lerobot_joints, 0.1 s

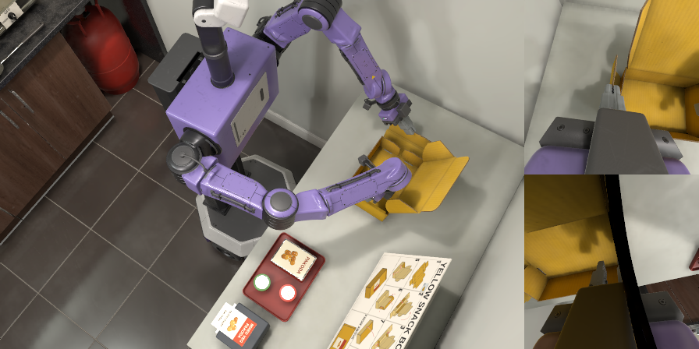R joints 89 4 81 58 -41 -110 97, 530 11 85, -22 -1 -98, -14 -99 4, 23. L joints 150 -7 -5 123 -36 22 21, 554 249 141, 68 -4 -73, -13 -99 -6, 2. Torso joints 776. Base. Camera 607 -582 1531, -26 31 -91, 87 50 -8
{"right_j1.pos": 88.7, "right_j2.pos": 4.2, "right_j3.pos": 81.5, "right_j4.pos": 58.3, "right_j5.pos": -41.0, "right_j6.pos": -109.5, "right_j7.pos": 97.1, "right_grip.pos": 24, "left_j1.pos": 149.7, "left_j2.pos": -7.3, "left_j3.pos": -5.0, "left_j4.pos": 123.4, "left_j5.pos": -35.5, "left_j6.pos": 21.9, "left_j7.pos": 21.0, "left_grip.pos": 2, "t1.pos": 776.2, "forward.pos": 0.0, "left.pos": 0.0, "turn_left.pos": 0.0}

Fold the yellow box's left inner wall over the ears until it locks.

{"right_j1.pos": 86.9, "right_j2.pos": 3.9, "right_j3.pos": 81.6, "right_j4.pos": 56.6, "right_j5.pos": -41.6, "right_j6.pos": -108.4, "right_j7.pos": 95.0, "right_grip.pos": 24, "left_j1.pos": 150.7, "left_j2.pos": -10.3, "left_j3.pos": -3.0, "left_j4.pos": 123.5, "left_j5.pos": -33.2, "left_j6.pos": 21.0, "left_j7.pos": 22.1, "left_grip.pos": 25, "t1.pos": 775.1, "forward.pos": 0.0, "left.pos": 0.0, "turn_left.pos": 0.0}
